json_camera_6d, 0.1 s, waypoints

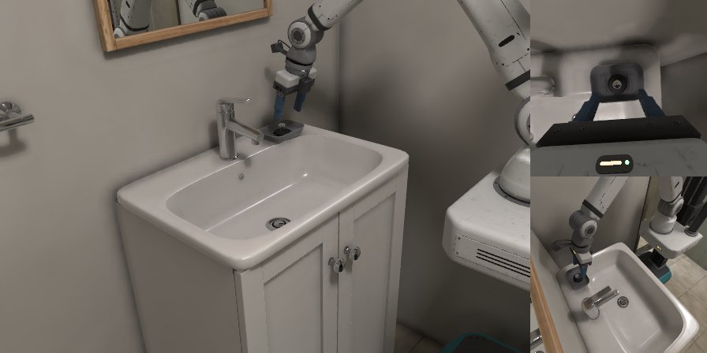R 62 -178 1352, -17 77 62, 70 -35 63, 71. Camera 660, -5 -90 -44
{"arm": {"position": [0.062, -0.178, 1.352], "rotation": [-0.699, -0.535, 0.474, 0.695, -0.355, 0.625], "gripper": 0.071}}

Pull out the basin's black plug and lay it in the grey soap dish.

{"arm": {"position": [0.087, -0.217, 1.302], "rotation": [-0.701, -0.533, 0.475, 0.694, -0.355, 0.626], "gripper": 0.110}}
